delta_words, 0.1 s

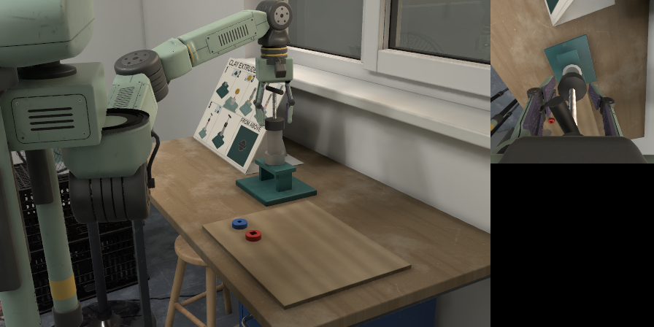R 64 343 1327, 0 100 0, 99 0 15, 59. Base. Camera 540, -1 33 94, 100 3 0

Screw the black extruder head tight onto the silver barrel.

R up 3 near 2 tipaway 0 open 40 B500500500
